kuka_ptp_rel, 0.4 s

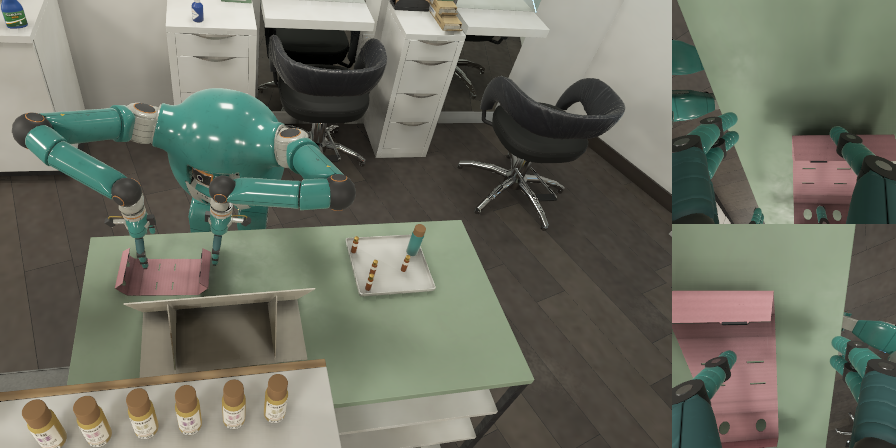R joints 135 70 -95 119 -67 76 59, 424 -129 47, -8 6 -99, -97 -24 6, 105, tips 0 -62 146, 12 60 147, -12 60 147. L joints 130 63 -81 125 -71 79 94, 386 69 61, -4 -9 -100, 99 9 -4, 102, tips 0 61 146, 12 -59 147, -12 -59 147. Torso joints 355. Base. Camera 1370 344 1265, -69 4 -73, -9 99 13

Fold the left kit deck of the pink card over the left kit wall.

R: PTP_REL {A1 -2.53, A2 -1.26, A3 -1.44, A4 0.56, A5 -3.43, A6 -2.42, A7 3.02}
R: GRIP(126.1)
R: SET_thumb({thumb_x 0.0, thumb_y -5.6, thumb_z 0.5})
R: SET_index({index_x 0.0, index_y 5.2, index_z 0.2})
R: SET_middle({middle_x 0.0, middle_y 6.6, middle_z 0.4})
L: PTP_REL {A1 -3.06, A2 -4.47, A3 -2.45, A4 -1.37, A5 -4.82, A6 -3.32, A7 6.88}
L: GRIP(126.1)
L: SET_thumb({thumb_x 0.0, thumb_y 13.8, thumb_z 0.8})
L: SET_index({index_x 0.0, index_y -13.7, index_z 0.8})
L: SET_middle({middle_x 0.0, middle_y -13.5, middle_z 0.8})
